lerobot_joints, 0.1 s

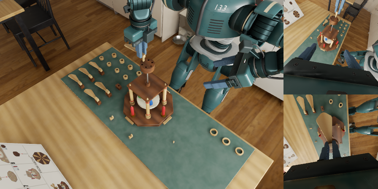R joints 124 9 -104 71 -57 96 -32, 477 -20 318, 0 -3 -100, -100 -2 0, 11. L joints 114 80 -89 113 135 -69 -37, 404 232 337, 24 -75 -62, -95 -31 1, 90. Torso joints 399. Base. Camera 864 421 833, -39 -46 -79, -72 69 -5
{"right_j1.pos": 123.8, "right_j2.pos": 9.4, "right_j3.pos": -103.6, "right_j4.pos": 71.2, "right_j5.pos": -57.2, "right_j6.pos": 95.9, "right_j7.pos": -32.4, "right_grip.pos": 10, "left_j1.pos": 114.0, "left_j2.pos": 80.4, "left_j3.pos": -89.1, "left_j4.pos": 112.7, "left_j5.pos": 134.8, "left_j6.pos": -68.8, "left_j7.pos": -36.6, "left_grip.pos": 82, "t1.pos": 399.3, "forward.pos": 0.0, "left.pos": 0.0, "turn_left.pos": 0.0}

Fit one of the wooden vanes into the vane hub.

{"right_j1.pos": 123.6, "right_j2.pos": 9.6, "right_j3.pos": -103.7, "right_j4.pos": 71.6, "right_j5.pos": -57.4, "right_j6.pos": 95.5, "right_j7.pos": -32.2, "right_grip.pos": 0, "left_j1.pos": 114.0, "left_j2.pos": 80.4, "left_j3.pos": -89.1, "left_j4.pos": 112.7, "left_j5.pos": 134.8, "left_j6.pos": -68.8, "left_j7.pos": -36.6, "left_grip.pos": 82, "t1.pos": 399.3, "forward.pos": 0.0, "left.pos": 0.0, "turn_left.pos": 0.0}
